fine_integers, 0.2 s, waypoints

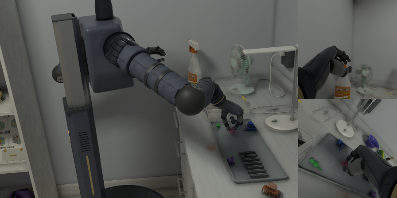R 471 -276 48, 0 0 -100, 96 -28 0, 5, tips 15 31 124, 16 59 126, 7 44 72, -10 40 64, -21 39 58. L 354 242 231, 89 -43 -13, -32 -40 -86, 15, tips 15 -32 124, 21 -62 125, 4 -62 125, -13 -62 121, -28 -64 109. Base. Camera -164 -1438 753, 23 89 -39, 96 -28 -8
47137,-27643,4791,-25086,-18903,-45,496,1518,3134,12403,1563,5901,12563,666,4357,7197,-994,4024,6407,-2146,3917,5776,35417,24201,23125,-15504,14360,-17652,1464,1456,-3194,12383,2141,-6153,12525,365,-6165,12522,-1258,-6218,12120,-2761,-6357,10937,0,0,0

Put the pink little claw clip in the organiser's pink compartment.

47141,-27647,6480,-25075,-18904,-34,0,1517,3485,12346,1585,5574,12523,662,4350,7079,-996,4097,6254,-2057,3987,5726,35405,24194,23124,-15501,14359,-17652,1471,1521,-3161,12406,2144,-6156,12524,367,-6178,12520,-1257,-6222,12117,-2753,-6363,10935,3,-8,-3
